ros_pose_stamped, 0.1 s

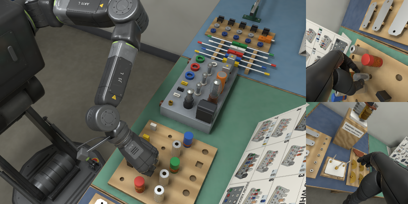R 444 -353 247, 0 0 -100, 98 -19 0, 96, tips 15 -12 123, 21 106 124, 4 106 125, -13 107 122, -28 104 102. L 549 47 52, 9 33 -94, -97 26 0, 7, tips 16 -31 124, 15 -61 125, 6 -45 63, -10 -41 57, -21 -40 52. Base. Camera 773 -259 807, -35 54 -77, 84 54 -1
right_pose: {position: {x: 0.4436, y: -0.3533, z: 0.2473}, orientation: {x: -0.773, y: -0.635, z: -0.001, w: 0.001}}
right_gripper: {position: 0.0960}
right_thumb: {thumb_x: 0.0150, thumb_y: -0.0120, thumb_z: 0.1231}
right_index: {index_x: 0.0211, index_y: 0.1056, index_z: 0.1242}
right_middle: {middle_x: 0.0039, middle_y: 0.1062, middle_z: 0.1253}
right_ring: {ring_x: -0.0126, ring_y: 0.1067, ring_z: 0.1216}
right_little: {little_x: -0.0282, little_y: 0.1044, little_z: 0.1022}
left_pose: {position: {x: 0.5494, y: 0.0467, z: 0.0517}, orientation: {x: -0.600, y: 0.781, z: 0.106, w: 0.138}}
left_gripper: {position: 0.0071}
left_thumb: {thumb_x: 0.0160, thumb_y: -0.0308, thumb_z: 0.1237}
left_index: {index_x: 0.0154, index_y: -0.0612, index_z: 0.1252}
left_middle: {middle_x: 0.0062, middle_y: -0.0448, middle_z: 0.0632}
left_ring: {ring_x: -0.0101, ring_y: -0.0414, ring_z: 0.0567}
left_little: {little_x: -0.0212, little_y: -0.0402, little_z: 0.0515}
base: {forward: 0.0000, left: 0.0000, turn_left: 0.000}

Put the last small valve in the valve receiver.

right_pose: {position: {x: 0.4437, y: -0.3533, z: 0.2472}, orientation: {x: -0.773, y: -0.635, z: -0.001, w: 0.001}}
left_pose: {position: {x: 0.5499, y: 0.0465, z: 0.0725}, orientation: {x: -0.600, y: 0.781, z: 0.107, w: 0.139}}
left_gripper: {position: 0.0000}
left_thumb: {thumb_x: 0.0169, thumb_y: -0.0404, thumb_z: 0.1209}
left_index: {index_x: 0.0165, index_y: -0.0520, index_z: 0.1223}
left_middle: {middle_x: 0.0061, middle_y: -0.0450, middle_z: 0.0630}
left_ring: {ring_x: -0.0107, ring_y: -0.0421, ring_z: 0.0559}
left_little: {little_x: -0.0211, little_y: -0.0412, little_z: 0.0506}
